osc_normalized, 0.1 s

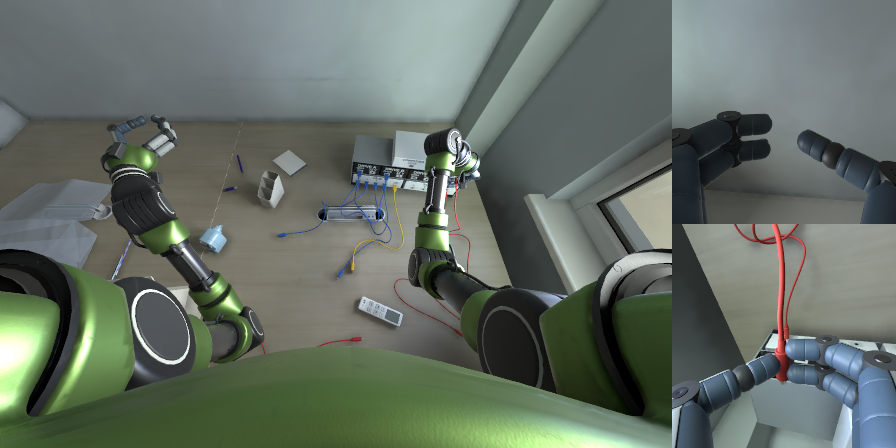R 598 -425 957, 10 -28 -95, 13 96 -27, 4, tips 0 -11 128, 12 10 130, -12 9 131. L 552 422 1254, 99 -10 13, 8 99 11, 20, tips 0 19 129, 12 -18 130, -12 -18 130. Base. Head 0 62. Camera 98 0 1595, 47 0 -88, 0 -100 0

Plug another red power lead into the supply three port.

[0.047, 0.000, -0.124, 0.074, 0.019, -0.002, 1.00, 0.000, 0.000, 0.000, 0.000, 0.000, 0.000, 0.000, 0.000, 0.000, 0.000, 0.000, 0.000, 0.000, 0.000, 0.000, 0.69, 0.000, 0.000, 0.000, 0.000, 0.000, 0.000, 0.000, 0.000, 0.000, 0.000, 0.000, 0.000, 0.000, 0.000]
